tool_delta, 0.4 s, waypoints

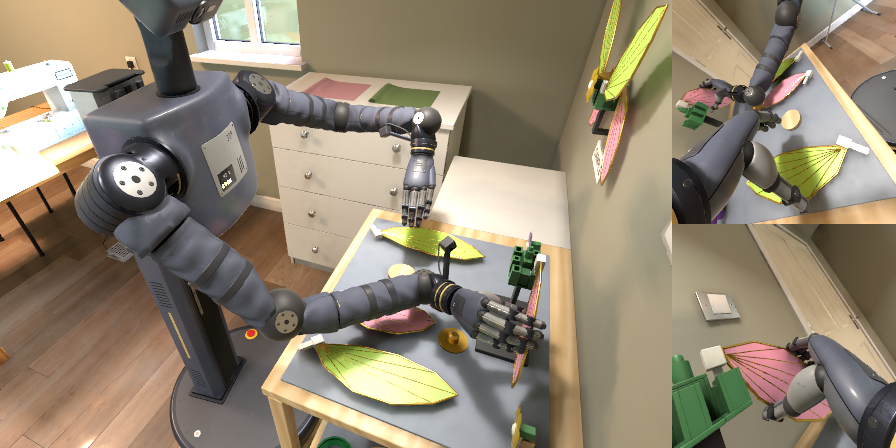R 311 533 425, 91 2 -42, -33 -59 -74, 86, tips 15 -6 124, 21 97 125, 4 95 125, -13 97 122, -28 92 108. L 171 577 831, 0 100 -2, 26 2 97, 96, tips 15 22 118, 21 -112 121, 4 -113 122, -12 -113 118, -28 -110 98. Base. Camera 1500, -2 60 80, 100 4 0

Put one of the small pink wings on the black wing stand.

R489492500501501500501t500499500i500501500m500501500r500501500l500501500 L500500500500499501499t500496501i500505502m500504502r500503502l500503502 B500500500
